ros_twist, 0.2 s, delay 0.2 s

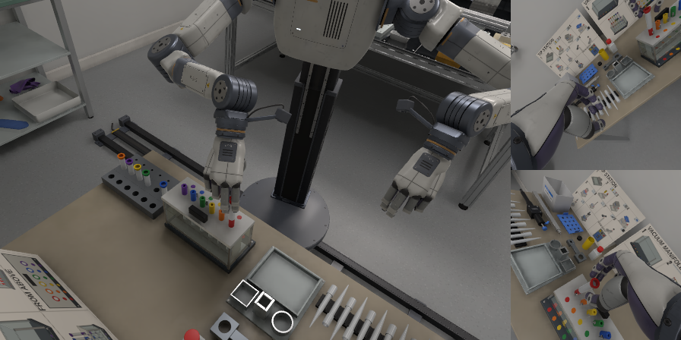R 633 -21 1013, 2 5 -100, 96 26 4, 29, tips 15 25 125, 24 68 125, 6 68 125, -10 41 65, -21 39 59. L 519 300 1043, 0 0 -100, -94 35 0, 16, tips 15 -31 124, 24 -62 125, 7 -63 125, -10 -40 66, -21 -39 59. Camera 1085 157 1593, -68 -20 -71, -37 92 9

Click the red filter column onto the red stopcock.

right_twist: {linear: {x: -0.055, y: -0.017, z: 0.015}, angular: {x: 0.00, y: 0.00, z: 0.00}}
right_gripper: {position: 0.029}
right_thumb: {thumb_x: 0.000, thumb_y: 0.000, thumb_z: 0.000}
right_index: {index_x: 0.000, index_y: 0.000, index_z: 0.000}
right_middle: {middle_x: 0.000, middle_y: 0.000, middle_z: 0.000}
right_ring: {ring_x: 0.000, ring_y: 0.000, ring_z: 0.000}
right_little: {little_x: 0.000, little_y: 0.000, little_z: 0.000}
left_twist: {linear: {x: 0.000, y: 0.000, z: 0.000}, angular: {x: 0.00, y: 0.00, z: 0.00}}
left_gripper: {position: 0.016}
left_thumb: {thumb_x: 0.000, thumb_y: 0.000, thumb_z: 0.000}
left_index: {index_x: 0.000, index_y: 0.000, index_z: 0.000}
left_middle: {middle_x: 0.000, middle_y: 0.000, middle_z: 0.000}
left_ring: {ring_x: 0.000, ring_y: 0.000, ring_z: 0.000}
left_little: {little_x: 0.000, little_y: 0.000, little_z: 0.000}
